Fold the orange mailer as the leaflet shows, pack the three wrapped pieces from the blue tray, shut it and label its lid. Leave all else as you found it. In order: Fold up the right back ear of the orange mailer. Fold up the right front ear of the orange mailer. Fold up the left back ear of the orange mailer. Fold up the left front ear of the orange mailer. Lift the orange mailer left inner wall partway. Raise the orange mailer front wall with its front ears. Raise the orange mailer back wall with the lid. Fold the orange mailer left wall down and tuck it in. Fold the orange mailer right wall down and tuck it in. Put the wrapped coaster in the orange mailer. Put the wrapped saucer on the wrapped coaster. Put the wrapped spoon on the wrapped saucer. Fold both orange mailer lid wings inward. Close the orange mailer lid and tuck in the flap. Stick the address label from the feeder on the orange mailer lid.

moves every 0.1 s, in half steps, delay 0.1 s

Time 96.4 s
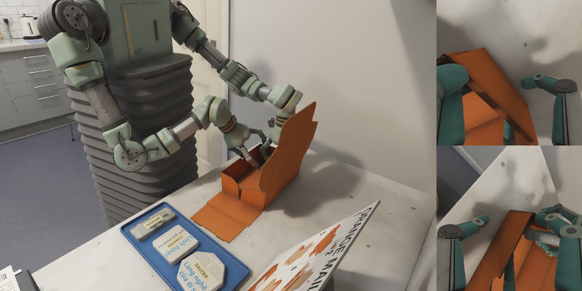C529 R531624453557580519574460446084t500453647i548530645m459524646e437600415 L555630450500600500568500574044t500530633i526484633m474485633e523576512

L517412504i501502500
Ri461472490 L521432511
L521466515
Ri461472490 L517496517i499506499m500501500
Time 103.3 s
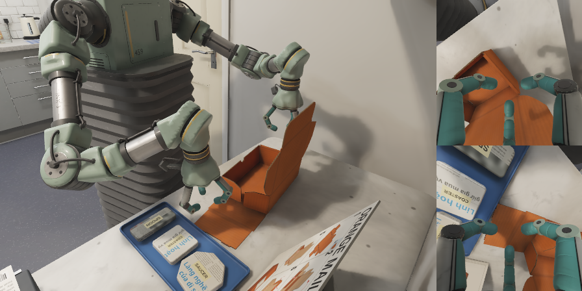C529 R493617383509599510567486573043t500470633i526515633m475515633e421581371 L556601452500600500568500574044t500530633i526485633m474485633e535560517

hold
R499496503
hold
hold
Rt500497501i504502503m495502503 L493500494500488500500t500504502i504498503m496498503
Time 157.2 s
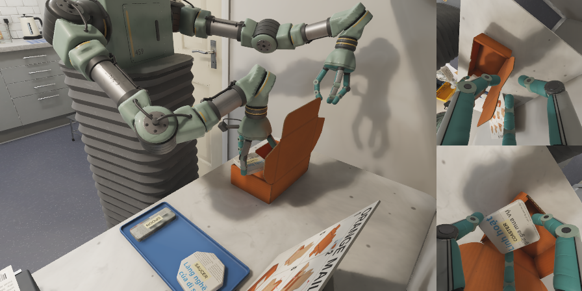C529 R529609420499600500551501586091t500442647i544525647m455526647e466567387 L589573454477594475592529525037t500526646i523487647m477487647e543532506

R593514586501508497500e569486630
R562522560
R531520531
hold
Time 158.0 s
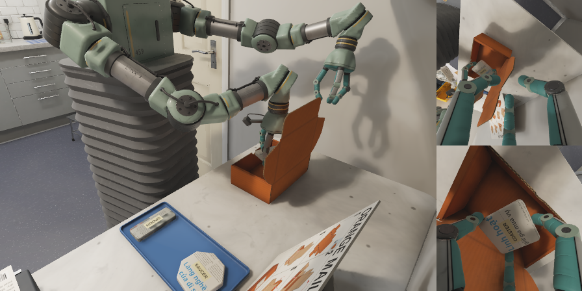C529 R545613435500600500555500584091t500442647i545525647m455526647e479564410 L589573454477594475592530525037t500526646i523487647m477487647e543532506

R496508500
R497538499
R497568499
R499590498
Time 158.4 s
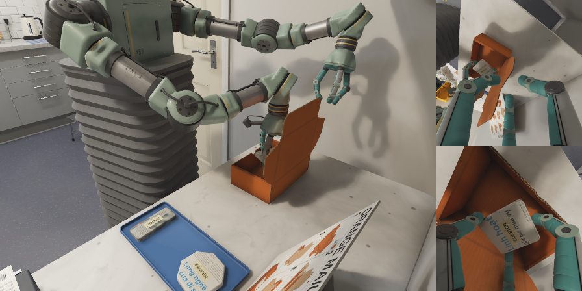C529 R545615435500600500555500584091t500442647i544525647m454526647e479565411 L589573455477594475592530525037t500526646i523487647m477487647e543532506

R499590498
R497574497
R496552500
R496528500
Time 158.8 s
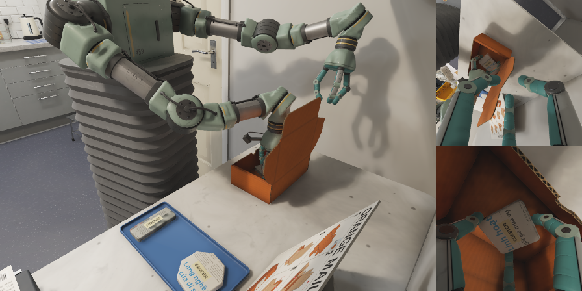C529 R546629435500600500555500584091t500442647i544525647m454526647e478568414 L589573455477594475592530525037t500526646i523487647m477487647e543532506

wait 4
Rt500506500i494496499m508494499
Rt500501500i499499500m501499500
Rt500499500i501501500m499501500
Rt500498500i502501500m498501500
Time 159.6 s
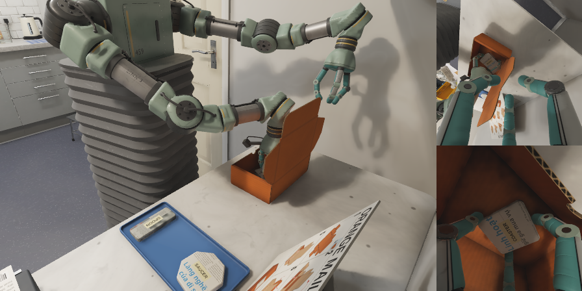C529 R546632435500600500555500584093t500441647i545525647m453526647e477569415 L589573455477594475592530525037t500526646i523487647m477487647e543532506

Rt500497500i503502500m497501500
Rt500494500i508505500m494503500
Ri511506500m492505500
Rt500499500i511507500m492505500
Ri508505499m497503500
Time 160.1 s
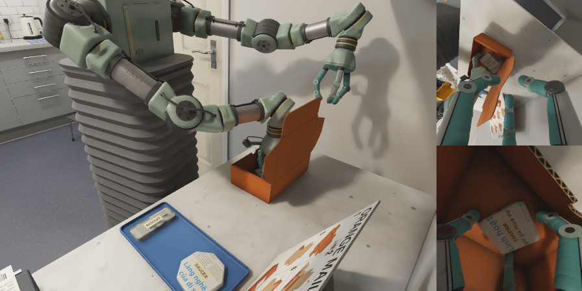C529 R545632435500600500555500584109t500435647i553530647m446530647e477569415 L589573455477594475592530525037t500526646i523487647m477487647e543532506

Rt500502500i503502500m500501500
Ri498499500
hold
R497486499i497498500m501500499
R497458499i498499500m501499499
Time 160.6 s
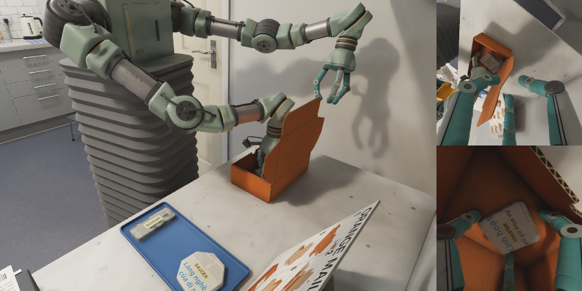C529 R545632435500600500555500584111t500437647i556532647m445532647e477569415 L589573455477594475592530525037t500526646i523487647m477487647e543532506

R497424499
R495392498
R482386486500498500500
R450404459500492500500m500500501
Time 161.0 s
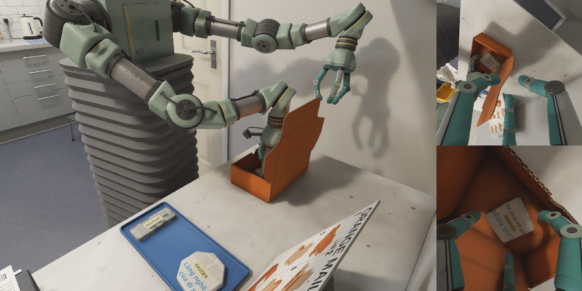C529 R545621435501600500555500584110t500437647i555532646m446531646e478568413 L589573455477594475592530525037t500526646i523487647m477487647e543532506

R418434431500486500500
R394460408500482500500
R381478396499480503500e417510363
R373486393499478503500e408496356
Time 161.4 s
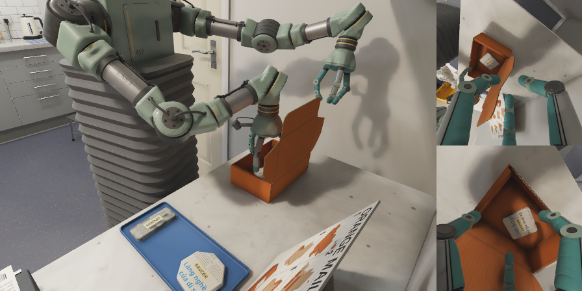C529 R535611425501600500549499587110t500437647i555532646m446531647e472569400 L589573455477594475592530525037t500526646i523487647m477487647e543532506

R370490392499478503500
R370492392501478502500
R373492388501478502500
R384492382501476502500e381498409
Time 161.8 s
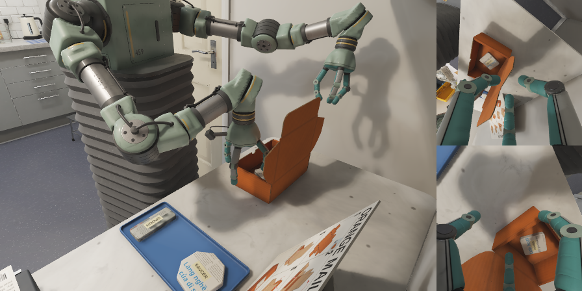C529 R515610408501600500539500592110t500437647i555532647m446531647e457568379 L589573454477594475592530525037t500526646i523487647m477487647e543532506

R401492371501474502500e386500426
R424494358501470502500e397502445
R442496351501468502500e413500458
R457496343498466501500e431500471
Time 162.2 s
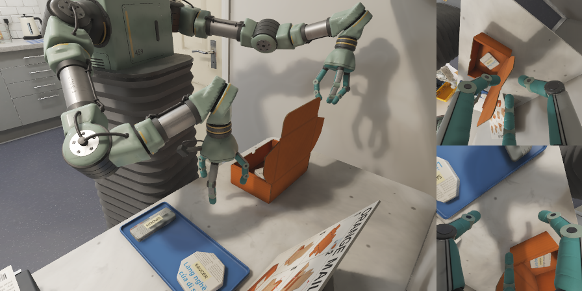C529 R501609389501600501525499597110t500437647i555532647m446531647e438568366 L588573454477594475592530525037t500526646i523487647m477487647e543532506

R466496340498466501500e445500480
R470496338498466501500e460500485
R470500340498466501500e471502492
R471508348498466501500e485508499
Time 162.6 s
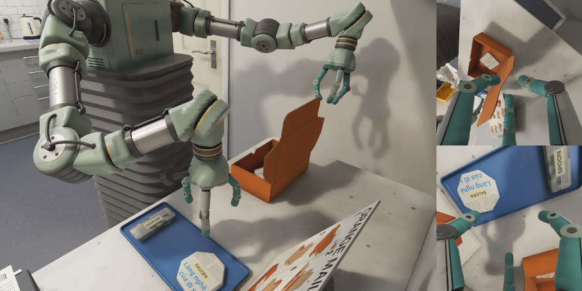C529 R496609364500600501508499600110t500437647i555532647m446531647e428568361 L589573454477594475592529525037t500526646i523487647m477487647e543532506

R473522369498470501500e495516510
R481542411
R488550453
R494540483497494499500
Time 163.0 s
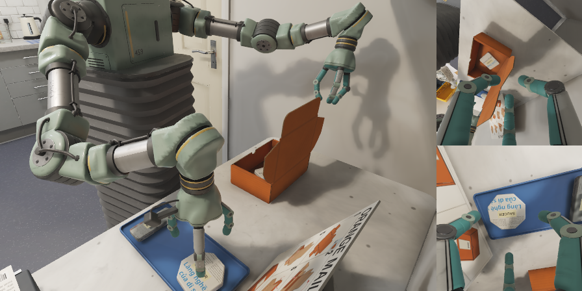C529 R492613344500600501494499600110t500437647i555532647m446531647e425569361 L588573454477594475592529525037t500526646i523487647m477487647e543532506

hold
hold
hold
R499498503500500500500
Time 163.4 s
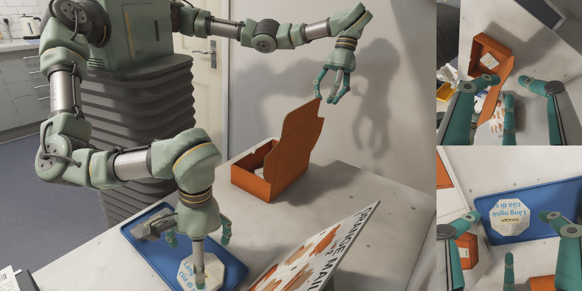C529 R491617343500600500492500600110t500437647i555532647m446531647e425572364 L589573454477594475592529525037t500526646i523487647m477487647e543532506

hold
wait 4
R500494504
hold
hold
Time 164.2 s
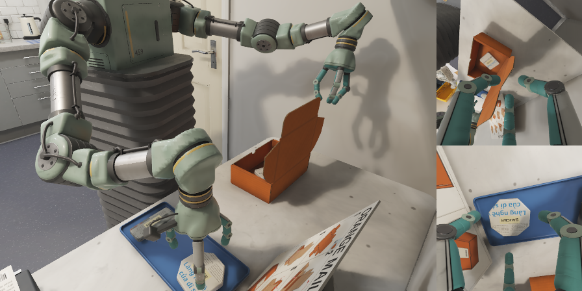C529 R492617343500600500492500600110t500437647i555532647m446531647e425572364 L589573454477594475592529525037t500526646i523487647m477487647e543532506

hold
R498520501500496500500t500497500i502501500m497502500
R498544501500490500500t500496500i503502500
R497562503500488500500
R497566503500488500500
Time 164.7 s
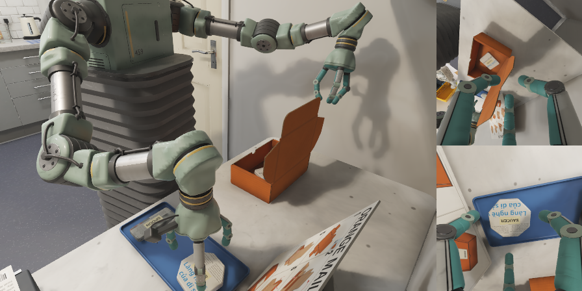C529 R492619343500600500490500600114t500435647i556532647m444532647e425573365 L589573454477594475592529525037t500526646i523487647m477487647e543532506

R496556501
R496546501
R496530501
hold
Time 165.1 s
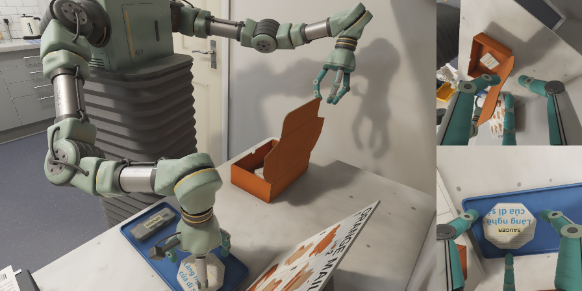C529 R491629343500600500485499599116t500433647i557533647m443533647e426577368 L589573454477594475592529525037t500526646i523487647m477487647e543532506

R499504503
hold
hold
hold
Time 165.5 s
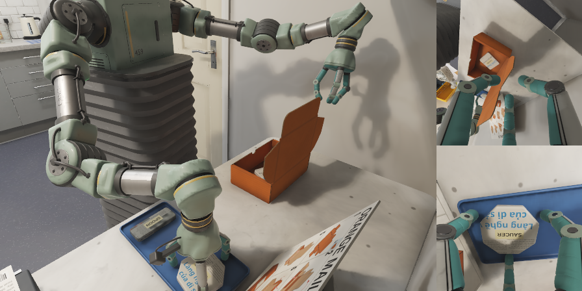C529 R491631343500600500485500599116t500433647i557533647m443533647e426578369 L589573454477594475592529525037t500526646i523487647m477487647e543532506

Rt500507500i496498500m503498500
Rt500515500i490494500m509495500
Rt500513500i490494500m510495500
Rt500507500i490494500m510495500
Rt500493500i498499500m501499500
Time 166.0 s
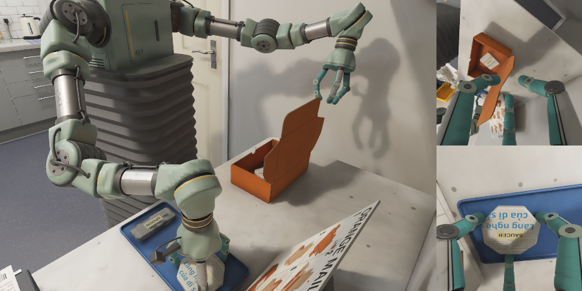C529 R491631343500600500485500599099t500445647i550529646m449530647e426578369 L589573454477594475592529525037t500526646i523487647m477487647e543532506

Rt500498500i492496500m507496500
Rt500504500i486492500m513493500
Rt500509500i484492499m515492499
hold
Rt500507500m515493499
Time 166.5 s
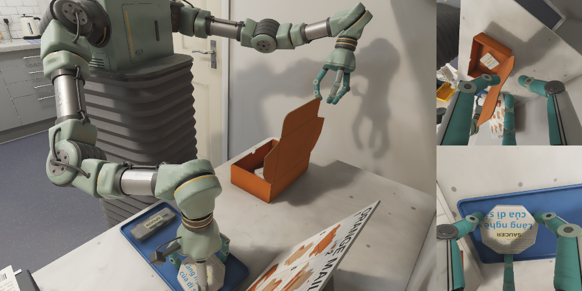C529 R491631343500600500485500599097t500442647i548526647m450527647e426578369 L589573454477594475592529525037t500526646i523487647m477487647e543532506

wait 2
R498492501
R498474501e509496501
R499448503
R500414511
R503392525500498500500
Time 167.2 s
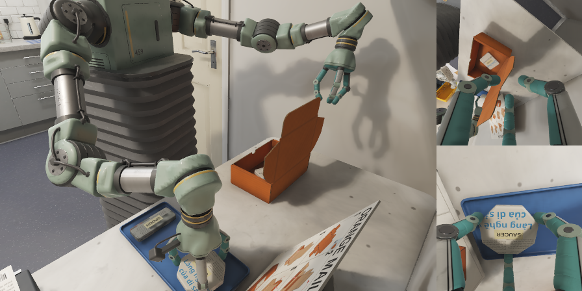C529 R491628343500600500485500599097t500442647i548526647m450527647e426578369 L589573454477594475592529525037t500526646i523487647m477487647e543532506

R509398563500496500500
R517420605500492500500
R522448641500490500500e517474483
R524468662500488500500
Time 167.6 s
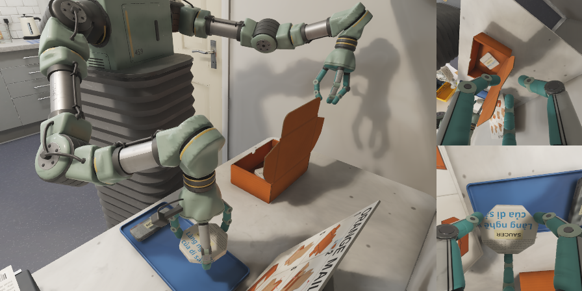C529 R493614353500600500483500598097t500442647i548526647m450527647e425572364 L588573454477594475592529525037t500526646i523487647m477487647e543532506

R525478670500486500500
R527482674503486501500
R535484673503486501500e579496532
R546484669503488501500e596490538
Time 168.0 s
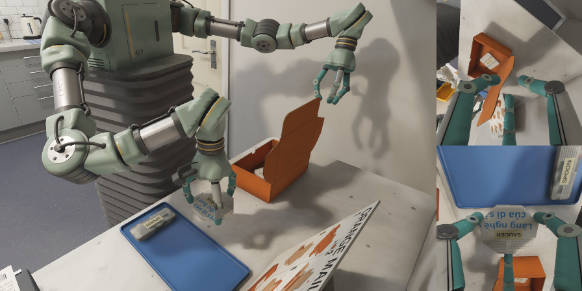C529 R498610378500600499476501597097t500442647i548526647m450527647e430570363 L589573454477594475592530525037t500526646i523487647m477487647e543532505

R568488658500488500500e615486552
R589490646500490500500i485495499m515495499e625488569
R606494635500490500500
R617494626500492500500
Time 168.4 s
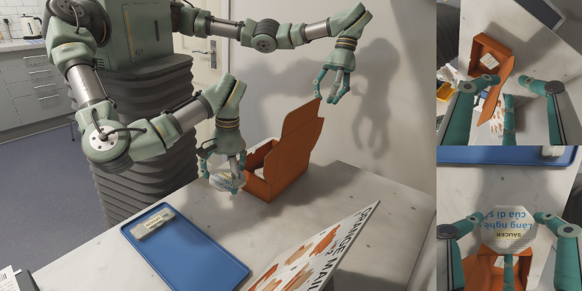C529 R509609402500600500470500595097t500442647i548526647m450527647e446568369 L589573454477594475592529525037t500526646i523487647m477487647e543532505

R622494622502492499500
R624494621501492497500e617494637
R623496620501492497500e609490649
R619498615499492498500e598482655
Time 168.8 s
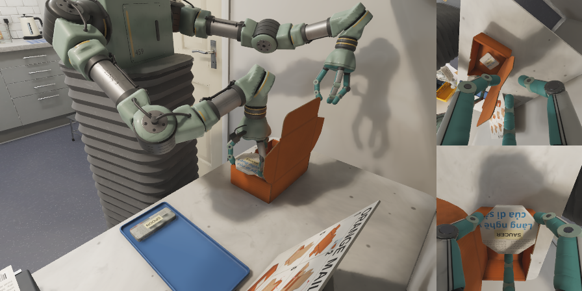C529 R528609420499600500466500594097t500442647i548526647m450527647e465566386 L589573454477594475592530525037t500526646i523487647m477487647e543532506

R596510594
R567520568499494498500
R536520538
R515514516
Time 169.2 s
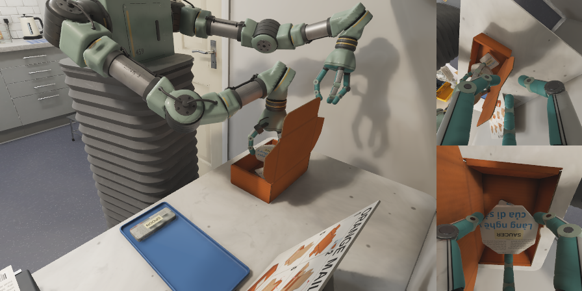C529 R543611435499600500463500593097t500442647i548526647m450527647e479564407 L589573455477594475592530525037t500526646i523487647m477487647e543532506

hold
hold
hold
hold
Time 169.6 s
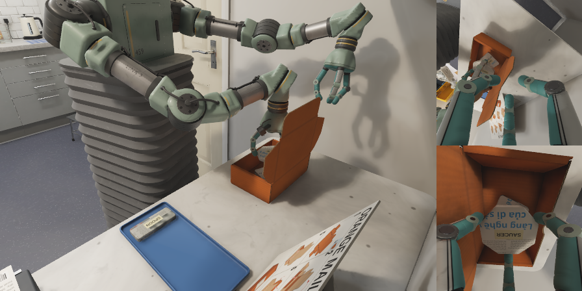C529 R545612436500600500462500593097t500442647i548526647m450527647e480564410 L589573454477594475592530525037t500526646i523487647m477487647e543532506

hold
hold
R495496498
R494496496
hold
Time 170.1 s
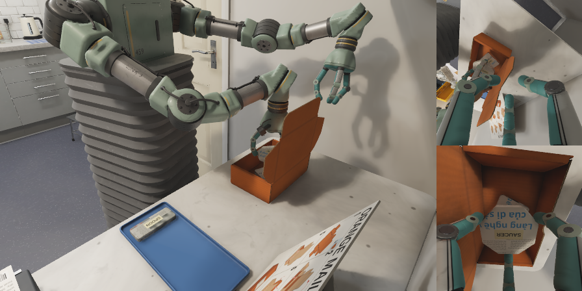C529 R545612436500600500462500593097t500442647i548526647m450527647e480564410 L589573455477594475592530525037t500526646i523487647m477487647e543532506

hold
hold
R496522500
R493550498
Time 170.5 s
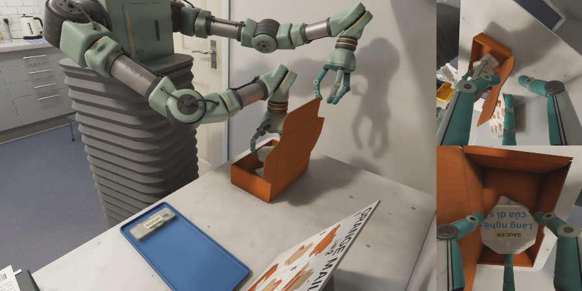C529 R545613436500600500462500593097t500442647i548526647m450527647e479564410 L589573455477594475592530525037t500526646i523487647m477487647e543532506

R491572499
R493576498
R494564500
R496548500i485496499
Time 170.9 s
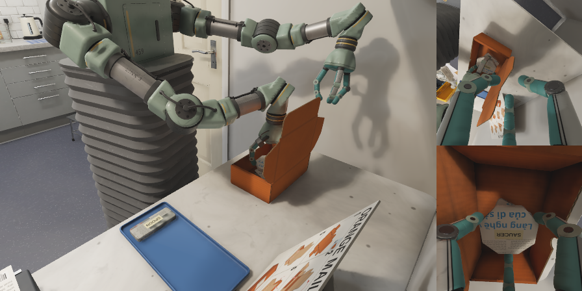C529 R544623435500600500462500593097t500442647i548526647m450527647e478567412 L589573455477594475592530525037t500526646i523487647m477487647e543532506

R496528500
hold
Rm516495499
hold
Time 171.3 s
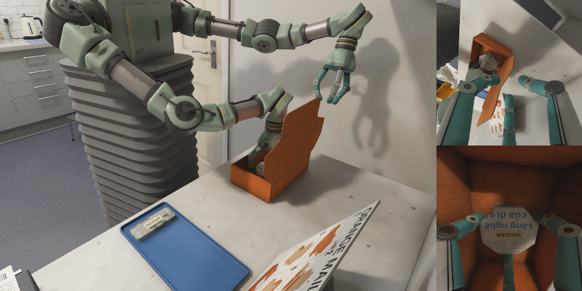C529 R544628435500600500462500593097t500443647i548527647m450527647e477569413 L589573455477594475592530525037t500526646i523487647m477487647e543532506

hold
Rt500503500i492498500m508497500
Rt500499500i499500500m500499500
Rt500498500i501501500m499501500
Rt500497500i502501500m498501500
Rt500496500i503502500m497502500
Rt500493500i508505500m494504500
Rt500494500m495504500
Rm497503500
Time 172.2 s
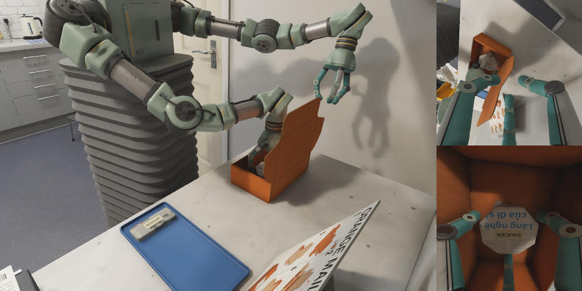C529 R544628435500600500462500593111t500435647i555531647m444531647e477569413 L589573455477594475592530525037t500526646i523487647m477487647e543532506

Rm499502500
hold
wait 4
R496478500
R496448500
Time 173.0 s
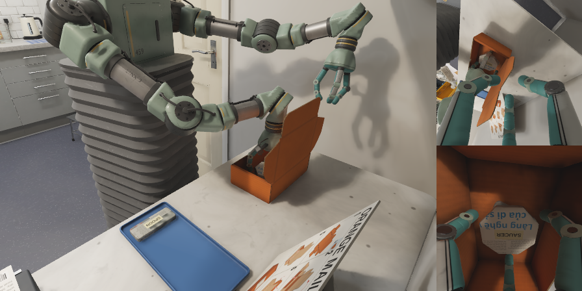C529 R544628435500600500462500593117t500433647i557533647m443533647e477569413 L589573455477594475592530525037t500526646i523487647m477487647e543532506

R489416494500504500500
R474396482500508500500
R446404461500520500500
R413432435500534500500
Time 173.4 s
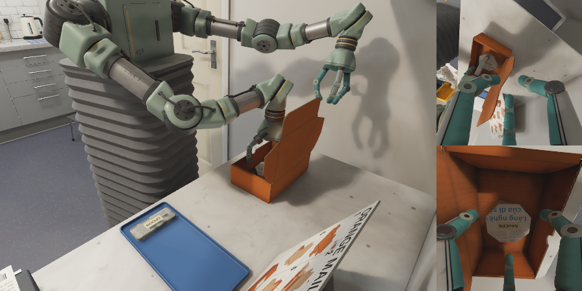C529 R542617434500600500464500593117t500433647i558533647m443533647e477567410 L589573455477594475592530525037t500526646i523487647m477487647e543532506

R383462412500546500500
R365480400501552502500
R357488397501554502500e396504358
R355492397501556504500e386496366
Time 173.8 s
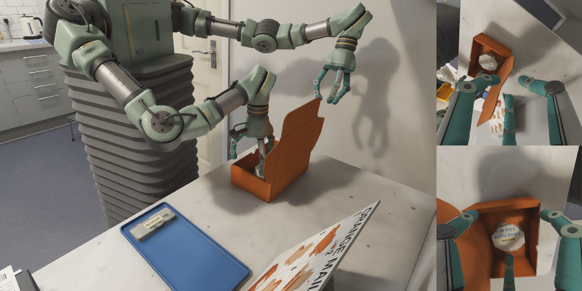C529 R526610422501600500486500599117t500433647i558533647m443533647e468568392 L589573454477594475592530525037t500526646i523487647m477487647e543532506

R353492398501558502500e379490375
R354492400501560502500e371482383
R351492403501566502500e365478394
R351494409501576502500e358474405
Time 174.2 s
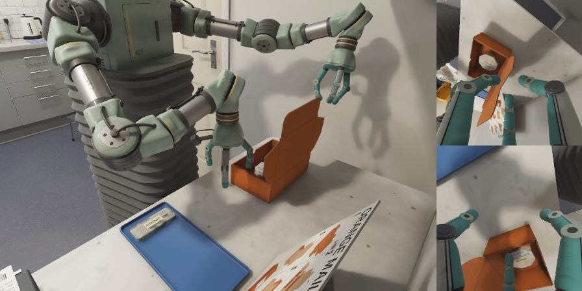C529 R505609406501600500517500599117t500433647i558533647m443533647e449567372 L589573454477594475592530525037t500526646i523487647m477487647e543532506

R352494418501586502500e356470416
R356496427501592502500e357464429
R359496434501594502500e357460440
R363496439501596502500e355456451
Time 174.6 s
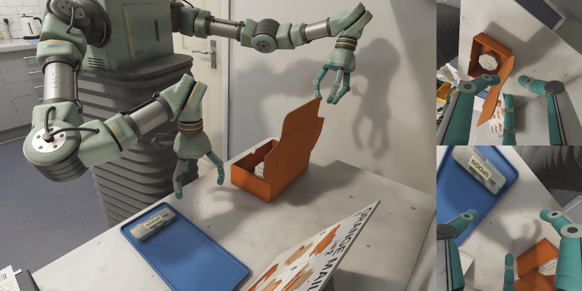C529 R482609394501600500558500582117t500433647i558533647m443533647e427563358 L588573454477594475592530525037t500526646i523487647m477487647e543532506

R366500440501594502500e350454461
R368508442501594502500
R389524451501578502500
R425546467500554500500
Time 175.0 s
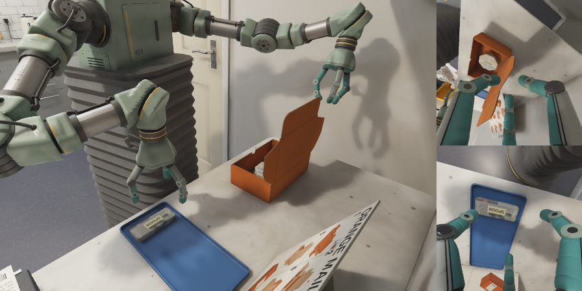C529 R462610384500600500590500544117t500433647i558533647m443533647e403556351 L588573454477594475592529525037t500526646i523487647m477487647e543532505

R459550484
R483538494
hold
hold
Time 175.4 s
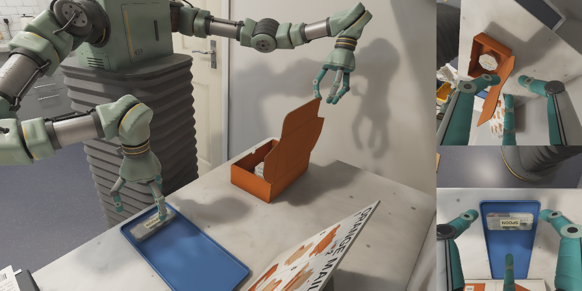C529 R455616381500600500596500527117t500433647i558533647m443533647e391554351 L588573454477594475592529525037t500526646i523487647m477487647e543532505

hold
hold
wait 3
R502498506
R504498505
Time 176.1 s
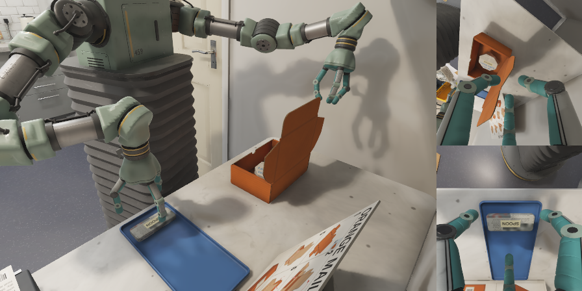C529 R455617381500600500596500527117t500433647i558533647m443533647e391555351 L588573454477594475592529525037t500526646i523487647m477487647e543532505

hold
hold
hold
hold
R499520503t500510500i492496500m507496500
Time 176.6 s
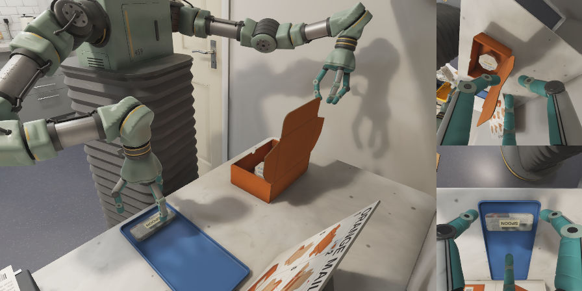C529 R455617381500600500596500527117t500433647i558533647m443533647e391555351 L588573454477594475592529525037t500526646i523487647m477487647e543532505

R501544502t500513500i489494500m510494500
R501562504i489494500m510494500
R501566504t500506500i495498500m504498500
R500558504i496498500m504498500
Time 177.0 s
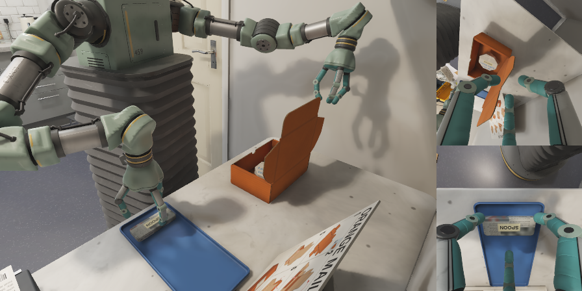C529 R456623381500600500596500527093t500446647i547527647m452527647e391558353 L588573454477594475592529525037t500526646i523487647m477487647e543532505

R499548503t500494500i498499500m502499500
R498530501t500497500i492495500m508496500
R498516501t500501500i499499500m502499500
Rt500505500
